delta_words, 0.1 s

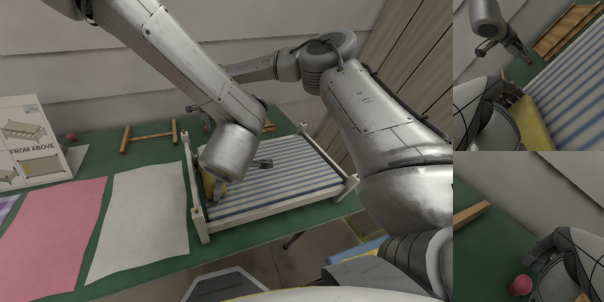R -96 468 618, 0 100 0, -28 0 96, 57, tips 13 14 134, 25 87 136, 6 87 135, -11 88 132. L -39 391 274, -13 99 -3, 27 1 -96, 104, tips 7 25 126, 25 -122 129, 7 -120 131, -11 -121 126. Base. Head -12 46. Camera 508, 0 72 69, 100 0 0

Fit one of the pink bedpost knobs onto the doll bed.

R down 5 tipaway 0 close 1t500500499i500500500m500499500r500500500 L left 1 down 3 tipaway 0t498490504i500509503m501503500r500500500 B500500500 E500500
